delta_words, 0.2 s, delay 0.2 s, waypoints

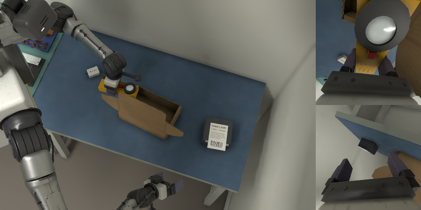R 111 1665 358, 70 51 51, -71 59 39, 94. L -127 1651 761, -7 99 -12, -29 -13 -95, 54. Base. Camera 1780, 3 92 38, 100 -4 0

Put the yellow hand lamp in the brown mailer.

R right 0 L right 90 up 18 near 34 tipaway 1 cw 4 tipright 1 close 8 B500500500
